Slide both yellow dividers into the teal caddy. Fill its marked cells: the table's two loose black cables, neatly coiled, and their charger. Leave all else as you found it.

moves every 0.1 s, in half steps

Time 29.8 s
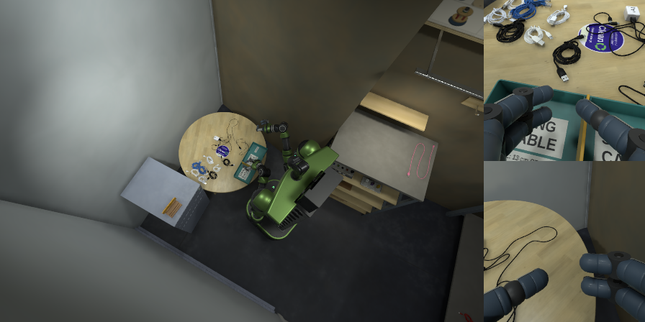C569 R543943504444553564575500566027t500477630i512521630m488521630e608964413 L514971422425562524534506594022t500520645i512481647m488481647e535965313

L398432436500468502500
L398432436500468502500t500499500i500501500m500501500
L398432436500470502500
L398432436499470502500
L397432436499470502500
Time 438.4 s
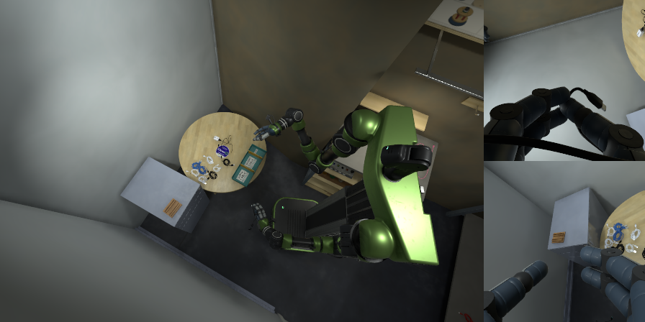C569 R525798400419557488525553581031t500475645i512524647m488524647e621830373 L526857314460506591469593480000t500505646i512497647m488497647e638827255

L484452485466440529500
L487458487472446531500
L491464488476452537500
L493470489477458542500
L496474491476464547500
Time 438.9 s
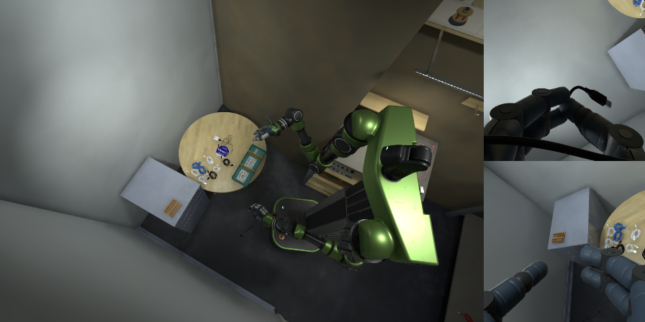C569 R525798400419557488525553581031t500475645i512524647m488524647e621830373 L522850310427511567464577448000t500504646i512497647m488497647e644823240

L496480491469464551500
L496484491460464555500
L496482493461468550500
L499484496473478535500
hold
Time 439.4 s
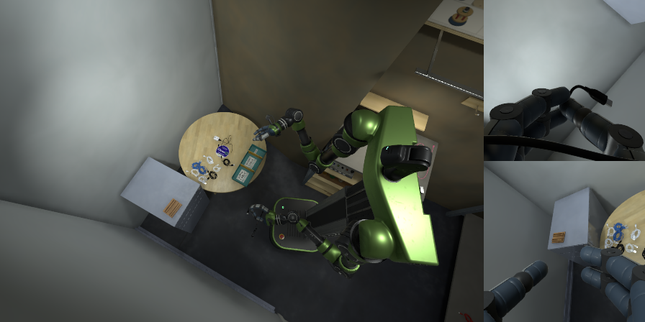C569 R525798400419557488525553581031t500475645i512524647m488524647e621830372 L520847308413499549457549424000t500504646i512497647m488497647e635824234

L501496498
hold
hold
hold
hold
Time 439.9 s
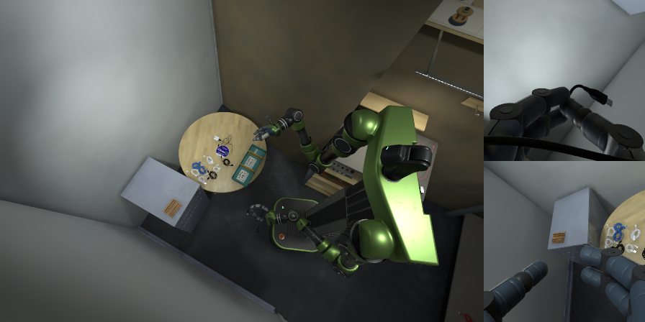C569 R525798400419557488525553581031t500475645i512524647m488524647e621830372 L520846308411496546457545421000t500504646i512497647m488497647e635824234

hold
hold
hold
hold
hold
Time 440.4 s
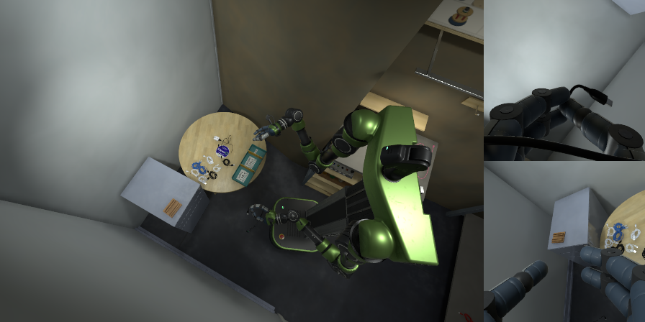C569 R525798400419557488525553581031t500475645i512524647m488524647e621830372 L520846308411496546458545422000t500504646i512497647m488497647e635824234

hold
hold
hold
hold
hold
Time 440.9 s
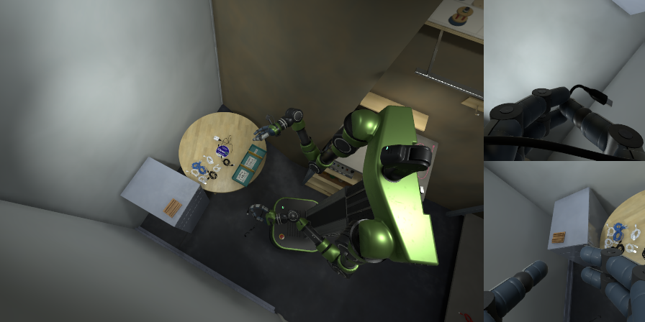C569 R525798400419557488525553581031t500475645i512524647m488524647e621830372 L520846308411496546458545422000t500504646i512497647m488497647e635824234

hold
hold
L501502494463482519500
L497502488426464534500
L497500488393450542500
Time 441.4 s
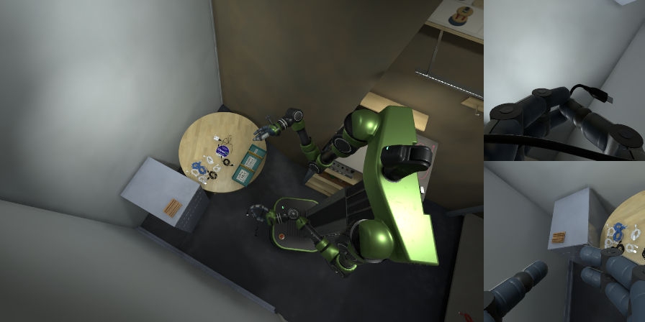C569 R525798400419557488525553581031t500475645i512524647m488524647e621830373 L520847307409497542459536416000t500504646i512497647m488497647e631826235

L497500488379446537500
L499502488374446524500
L501504485371448510500
L503504485370448498500
L504506483372448487500
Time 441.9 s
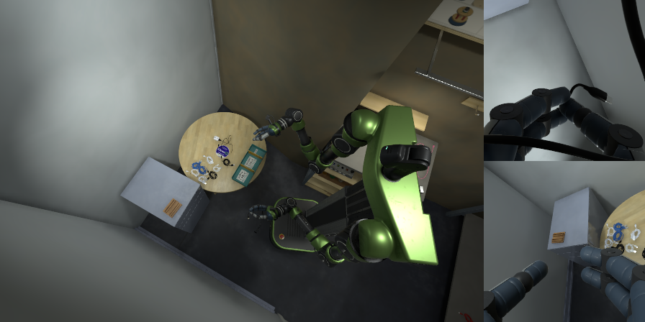C569 R525799400419557488525553581031t500475645i512524647m488524647e621830373 L519848304400502504495440420000t500504646i512497647m488497647e620829247

L504508481372448479500
L506510480374446472500
L506510480377444465500
L509510479380440463500
L512512481384434460500
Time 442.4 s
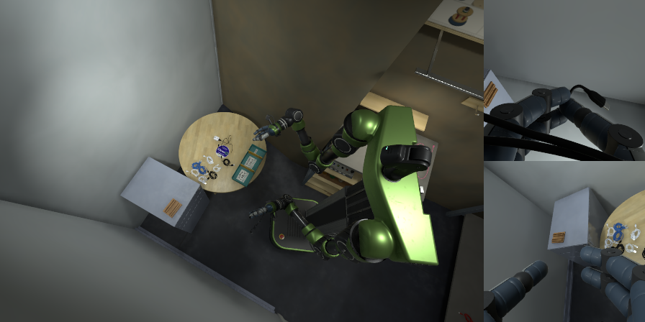C569 R525798400419557488525553581031t500475645i512524647m488524647e621830372 L520850299408506460495400497000t500504645i512497647m488497647e614830255

L514518480389430456500
L516522482396424451500
L517528484404420443500
L519532485418416431500
L520538487432414422500
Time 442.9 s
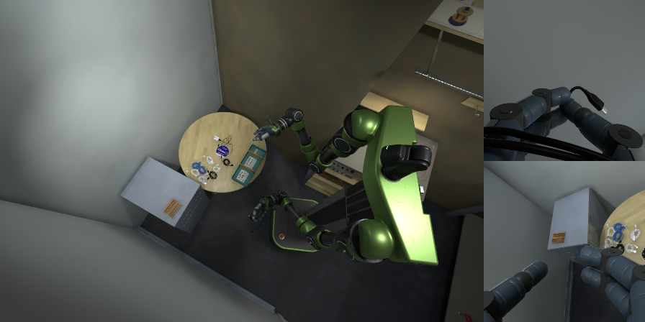C569 R525798400419557488525553581031t500475645i512524647m488524647e621830372 L524855295442488419446432549000t500504645i512497646m488497647e606829269

L522542489452414411500
L522546491469412403500
L523548494490414398500
L524550496509414397500
L525550500527416399500
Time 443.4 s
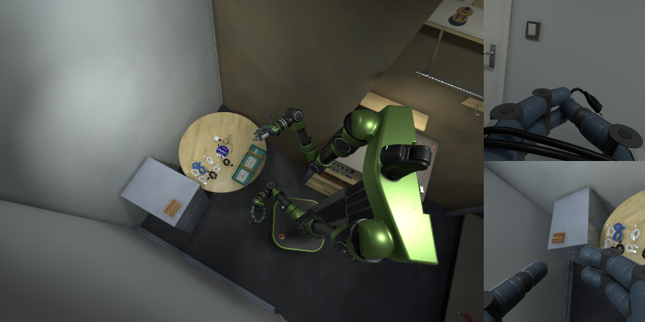C569 R525798400419557488525553581031t500475645i512524647m488524647e621830372 L529865293492490401400498508000t500504645i512497646m488497647e592823287

L525550502543416404500
L526550506559416410500
L525550509569414420500
L526548512581410434500
L523546517584406445500
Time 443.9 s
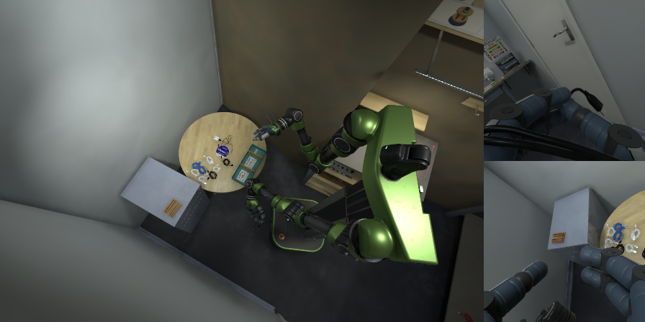C569 R525799400419557488525553581031t500475645i512524647m488524647e621830372 L536876294552513416430563466000t500504645i512497646m488497647e572812297

L522538524584400457500
L517530529579392467500
L514516532570382473500
L508504533558376476500
L502490533549372474500
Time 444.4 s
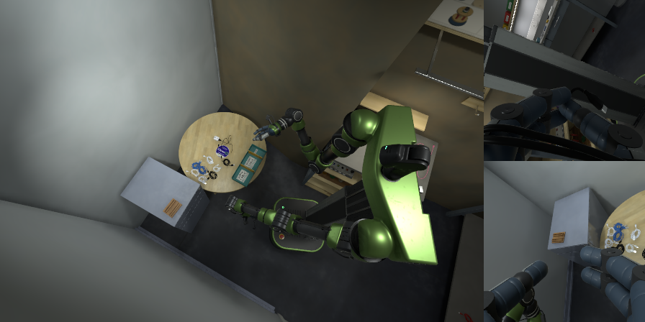C569 R525799400419557488525553581031t500475645i512524647m488524647e621830372 L540882301595522479473592473000t500503645i512498646m488497647e558809283

L497476531545370473500
L490464529545370473500
L486454526544372477500
L481444523544374487500
L476438518541374499500
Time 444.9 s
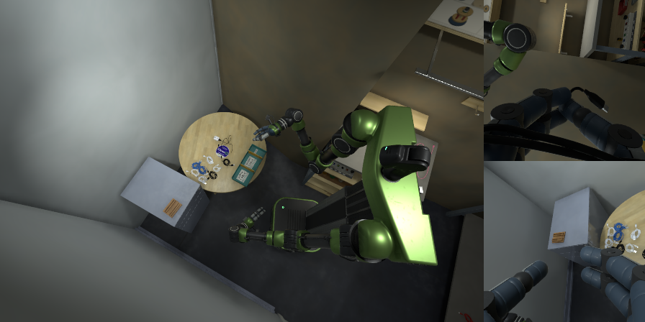C569 R525798400419557488525553581031t500475645i512524647m488524647e621830372 L537875311568495573506600501000t500503645i512498646m488497647e576823262

L475432514532376515500
L473430508519378528500
L472428504497380540500
L473428498478382544500
L476434493465394541500
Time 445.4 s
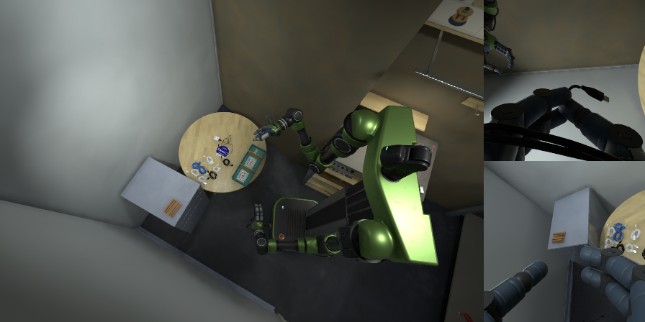C569 R525798400419557488525553581031t500475645i512524647m488524647e621830372 L529862314492494600478597504000t500503645i512498646m488497647e621830258

L479440489457408537500
L482446486458422531500
L486452485461434528500
L488456484468442530500
L490462486475450533500
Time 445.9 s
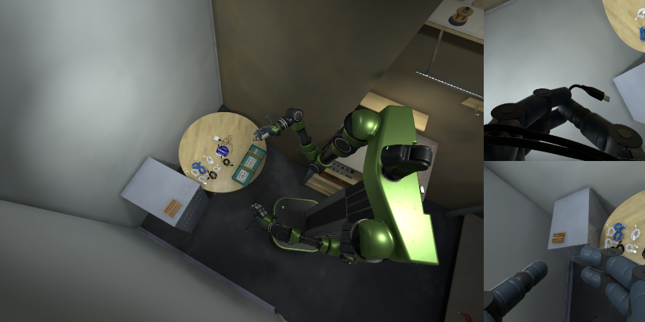C569 R525798400419557488525553581031t500475645i512524647m488524647e621830373 L523853312440514579467586460000t500503645i512498646m488497647e644824248

L491468488478456538500
L493474489478460544500
L496478491471462550500
L496484491461462554500
L496482493458466555500
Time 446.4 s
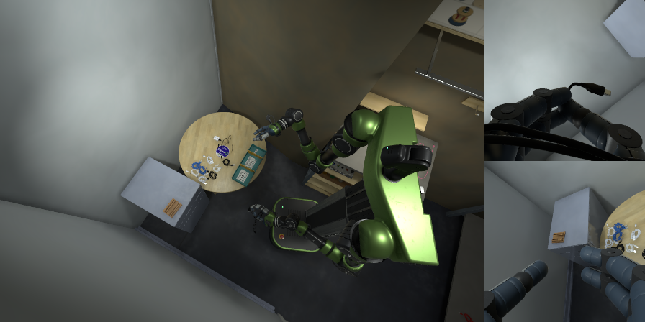C569 R525798400419557488525553581031t500475645i512524647m488524647e621830373 L521848309417506556460563434000t500503645i512498646m488497647e640823235

L497484495469476542500
L500488498483486525500
L501494498
hold
hold
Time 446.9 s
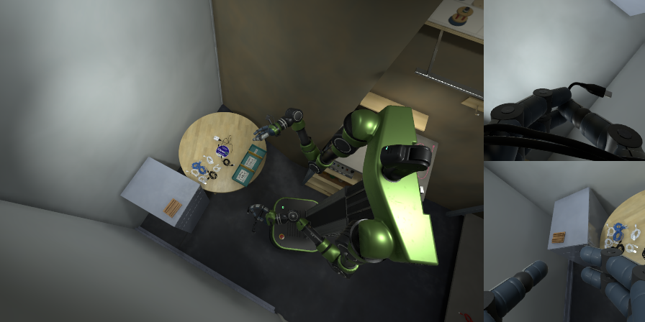C569 R525798400419557488525553581031t500475645i512524647m488524647e621830373 L520846308411497546457545422000t500503645i512498646m488498647e635824234

hold
hold
hold
hold
hold
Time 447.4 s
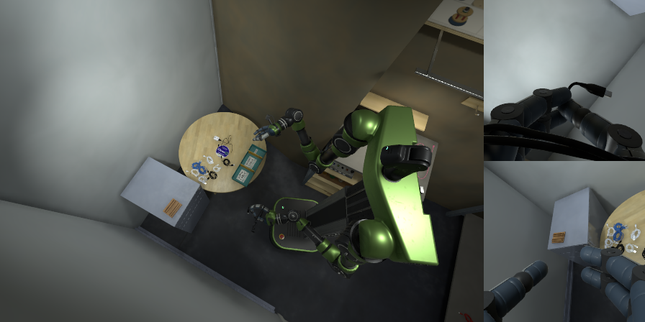C569 R525798400419557488525553581031t500475645i512524647m488524647e621830372 L520846308411497546458545422000t500503645i512498646m488498647e635824234

hold
hold
hold
hold
hold
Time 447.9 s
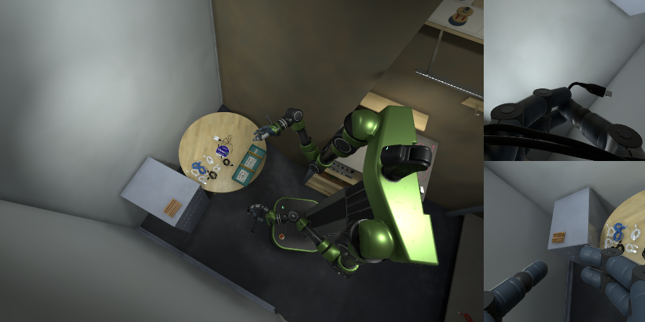C569 R525798400419557488525553581031t500475645i512524647m488524647e621830372 L520846308411497546458545422000t500503645i512498646m488498647e635824234

hold
hold
hold
hold
hold
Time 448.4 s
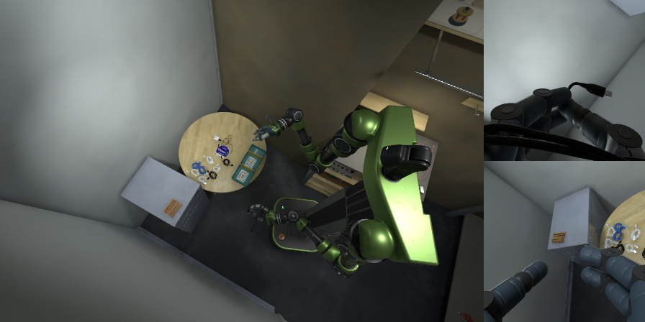C569 R525798400419557488525553581031t500475645i512524647m488524647e621830373 L520846308411497546458545422000t500503645i512498646m488498647e635824234

hold
L499500494464480521500
L498500490429462539500
L497498488397450549500
L499496488385446544500
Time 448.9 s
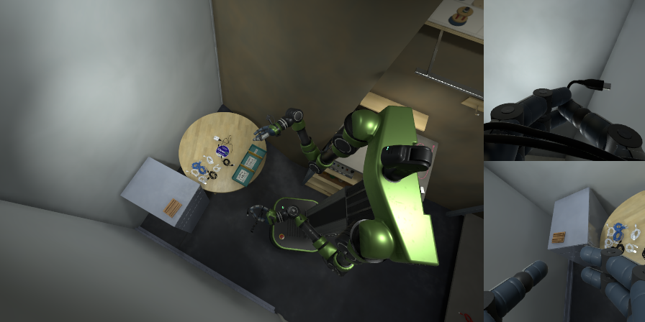C569 R525798400419557488525553581031t500475645i512524647m488524647e621830372 L520847306406495533467511406000t500503645i512498646m488498647e628827237

L499498488377444529500
L501500487375442517500
L503504485374442505500
L502506483375442495500
L504508483377442484500
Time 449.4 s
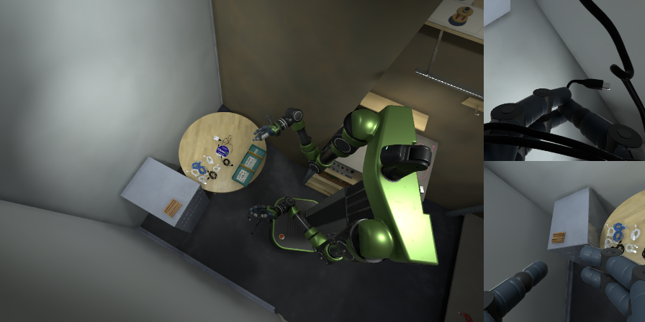C569 R525798400419557488525553581031t500475645i512524647m488524647e621830372 L519847303400497497504428431000t500503645i512498646m488498647e618830250

L504508481377440476500
L506508480380438469500
L508510480383434464500
L512512481386430461500
L514514482392426460500
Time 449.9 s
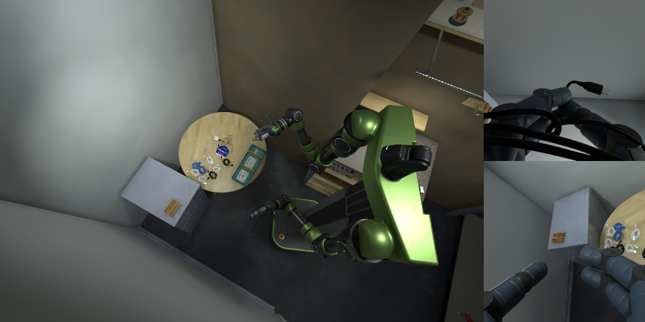C569 R525798400419557488525553581031t500475645i512524647m488524647e621830372 L520849299409498458500400504000t500503645i512498646m488498647e613830258

L515518484397420455500
L517524484404416449500
L517530486415412438500
L520536487430412428500
L520540489448410418500
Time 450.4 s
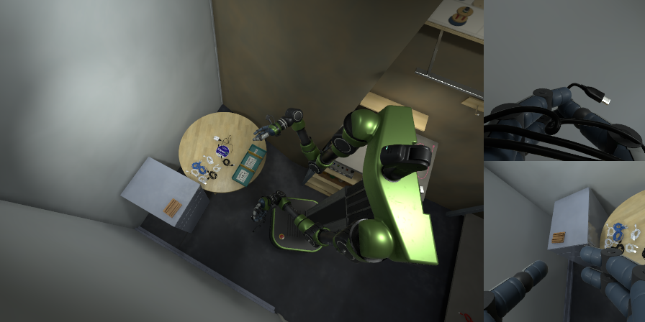C569 R525798400419557488525553581031t500475645i512524647m488524647e621830372 L524854295443481420448433553000t500503645i512498646m488498646e603829272

L522544491466410409500
L523546493485410403500
L523548494505412398500
L522550497524414400500
L522552499539414403500
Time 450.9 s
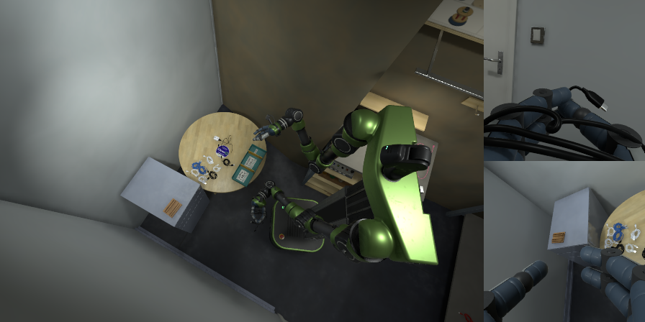C569 R525799400419557488525553581031t500475645i512524647m488524647e621830372 L530865293497488401400503503000t500503645i512498646m488498647e590822289

L523552503553416409500
L526552506565416417500
L525550511575414427500
L524548515582410437500
L523542519585404449500
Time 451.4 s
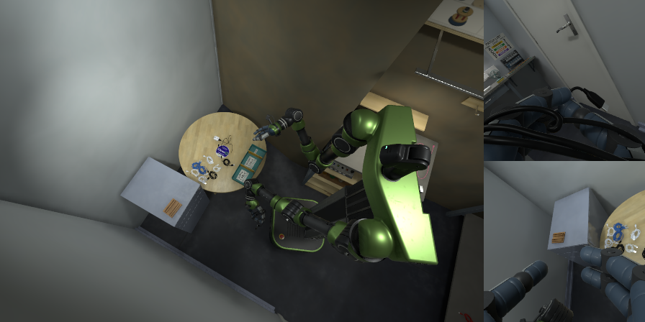C569 R525799400419557488525553581031t500475645i512524647m488524647e621830372 L536877295556514418433566466000t500503645i512498646m488498647e571811297

L520536524583398462500
L517526527575390470500
L511514530566382476500
L506500534556376475500
L502486533549372474500
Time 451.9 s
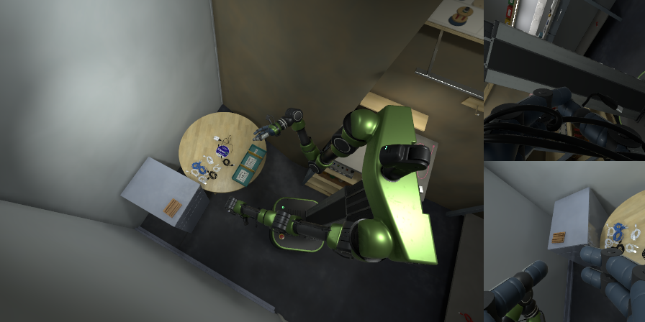C569 R525799400419557488525553581031t500475645i512524647m488524647e621830372 L540882302596522483474593474000t500503645i512498646m488498647e558809282

L493472532545372471500
L490462529545372471500
L483452525545374475500
L480442519547376483500
L475434514545376498500
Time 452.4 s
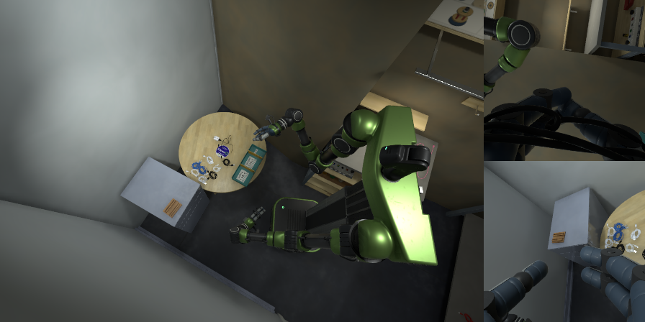C569 R525798400419557488525553581031t500475645i512524647m488524647e621830372 L537874311566492575507600504000t500503645i512498646m488498647e576823262

L474430512538376512500
L473428506521376528500
L474428504503380538500
L475430498478384544500
L476434493461388542500
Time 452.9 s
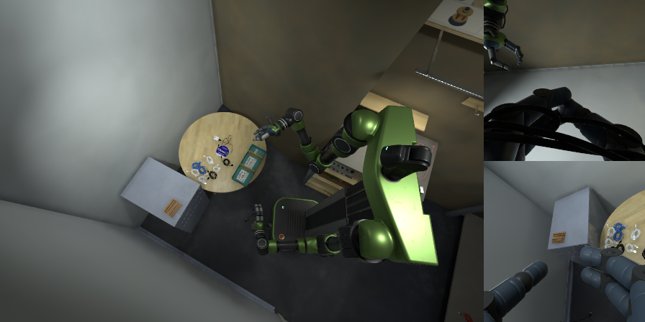C569 R525798400419557488525553581031t500475645i512524647m488524647e621830372 L529862314499485599481597515000t500503645i512498646m488498647e621830258

L478440487455402537500
L484446483460420530500
L486454485467436526500
L489460486473446525500
L491466488478454528500
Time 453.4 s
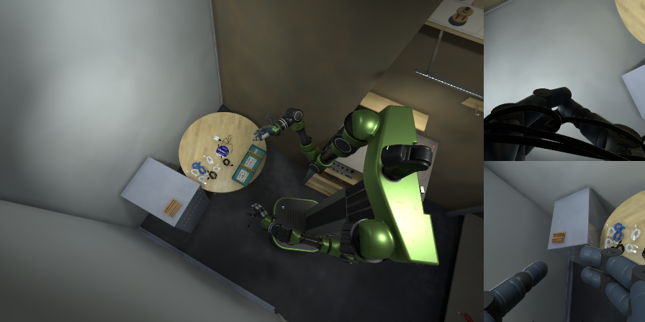C569 R525798400419557488525553581031t500475645i512524647m488524647e621830373 L523852312440507579463586465000t500503645i512498646m488498647e645824248

L493470489481460531500
L496476491482464535500
L496480493481466540500
L496484491473464543500
L496486491462462550500
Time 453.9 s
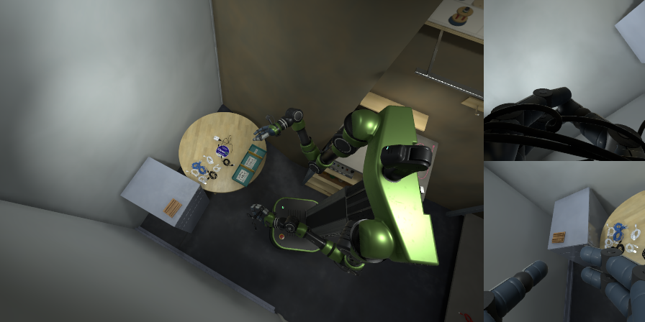C569 R525798400419557488525553581031t500475645i512524647m488524647e621830373 L521848310420500560457569442000t500503645i512498646m488498647e643823236

L496484491459462553500
L499484494470472540500
hold
L501494498496494507500
hold
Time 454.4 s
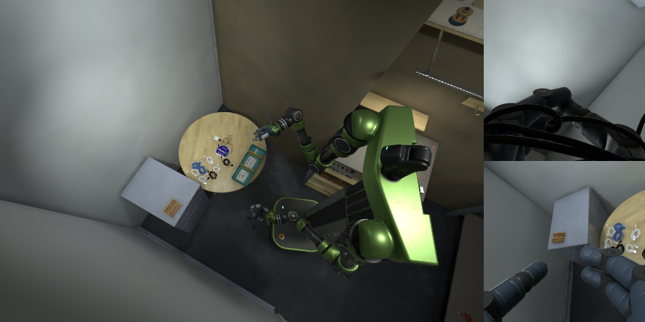C569 R525798400419557488525553581031t500475645i512524647m488524647e621830373 L520845308412490546455545423000t500503645i512498646m488498647e635824234

hold
hold
hold
L500500500
L500502502
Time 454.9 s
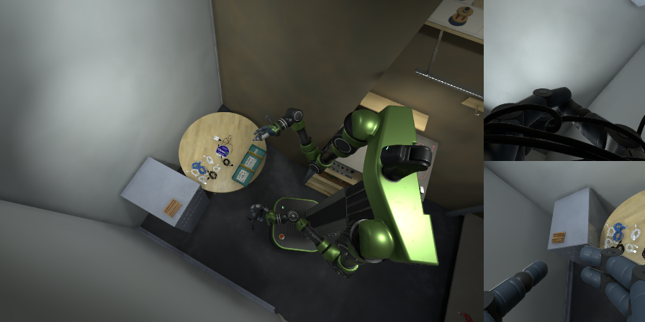C569 R525798400419557488525553581031t500475645i512524647m488524647e621830372 L520845308412490546455545423000t500503645i512498646m488498647e634824234

hold
hold
hold
hold
hold
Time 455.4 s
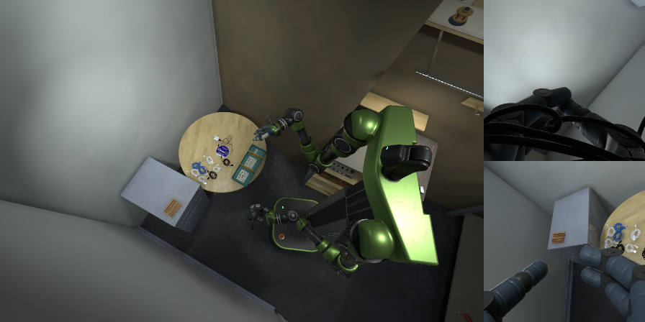C569 R525798400419557488525553581031t500475645i512524647m488524647e621830372 L520846308412490546455545423000t500503645i512498646m488498647e634825234

hold
hold
hold
hold
hold
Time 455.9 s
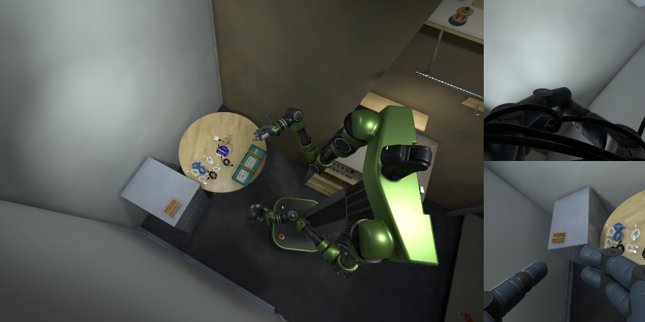C569 R525798400419557488525553581031t500475645i512524647m488524647e621830372 L520846308412490546455545423000t500503645i512498646m488498647e634825234

hold
hold
hold
hold
hold
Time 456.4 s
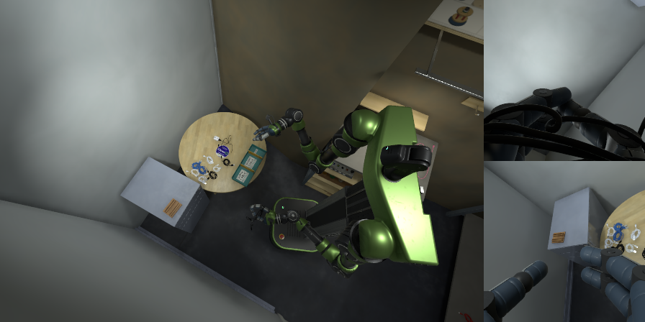C569 R525798400419557488525553581031t500475645i512524647m488524647e621830372 L520846308412490546455545423000t500503645i512498646m488498647e634825234

hold
hold
L501500494465480518500
L498500490431458537500
L497498488400444546500
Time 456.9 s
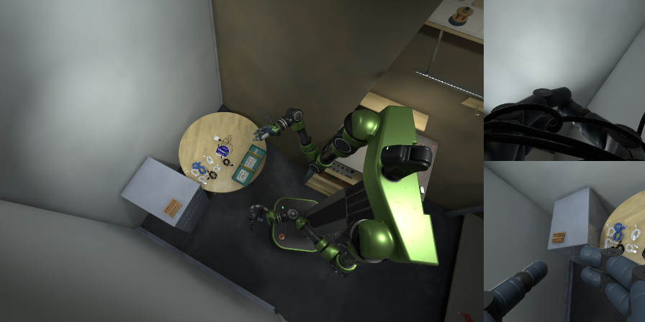C569 R525798400419557488525553581031t500475645i512524647m488524647e621830372 L520846307409490540459529413000t500503645i512498646m488498647e631826236

L497496488388440541500
L499498488381438528500
L501502487379438516500
L503504485378438504500
L504504483377438494500
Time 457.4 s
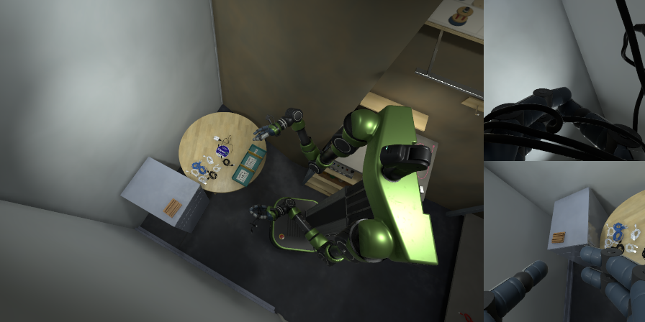C569 R525799400419557488525553581031t500475645i512524647m488524647e621830373 L519847304401491506500445416000t500503645i512498646m488498647e619830248

L504506483379438485500
L504508481382438479500
L504508483384436472500
L506508482385432467500
L510510481389428465500
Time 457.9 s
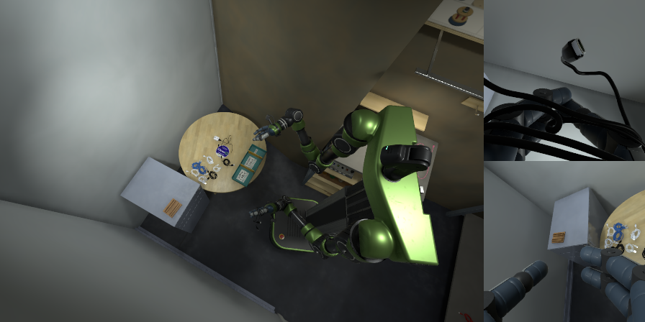C569 R525799400419557488525553581031t500475645i512524647m488524647e621830372 L519849300406495466508401491000t500503645i512498646m488498647e613830257

L512514481393424464500
L514518482398420458500
L517522484405416453500
L517526486415414444500
L518530488425410435500
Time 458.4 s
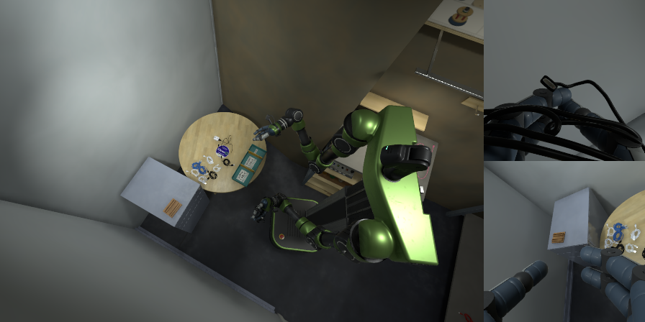C569 R525798400419557488525553581031t500475645i512524647m488524647e621830372 L523853296435480427464423553000t500503645i512498646m488498647e606830268

L520536487441410426500
L520540489457408416500
L520544491478410409500
L521548495495410402500
L522550497514412402500
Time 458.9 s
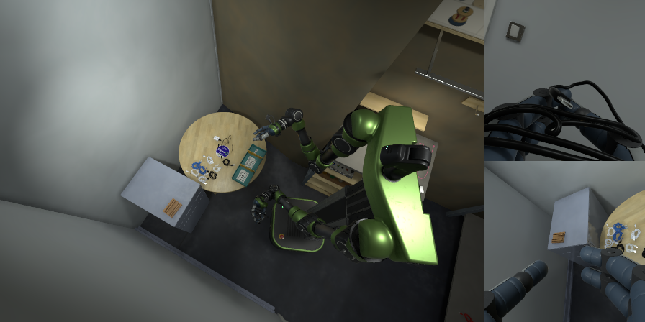C569 R525798400419557488525553581031t500475645i512524647m488524647e621830372 L527862293480479404405480525000t500503645i512498646m488498647e594825285

L522552499528414403500
L525552500546416407500
L525552502558416414500
L524550507570416422500
L523548511576416431500
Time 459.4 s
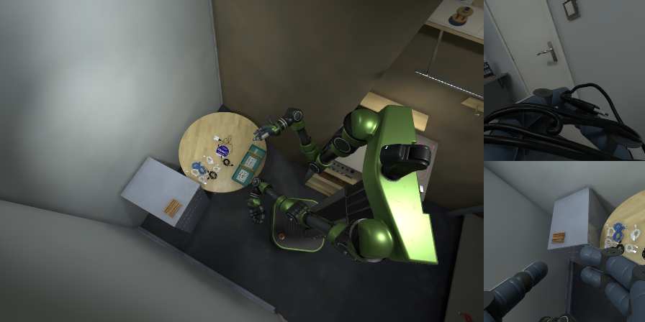C569 R525799400419557488525553581031t500475645i512524647m488524647e621830372 L534873293534504406416547471000t500503645i512498646m488498647e577814297

L522546515583412441500
L523542519584406454500
L520534524580398465500
L517524527574390472500
L511512530564382475500
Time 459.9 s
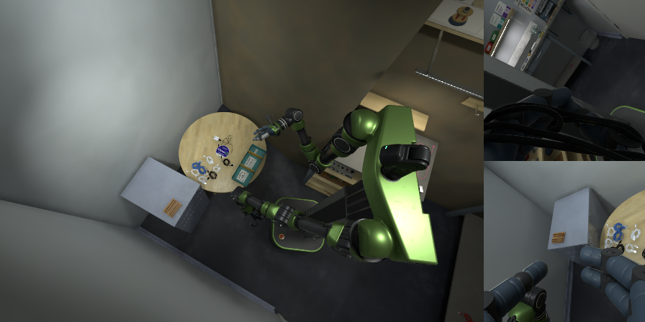C569 R525799400419557488525553581031t500475645i512524647m488524647e621830372 L539882298584523451459586469000t500503645i512498646m488498647e560808290

L505498532554376475500
L500484533547374472500
L495472532544374469500
L488460527544376469500
L485452524547378472500
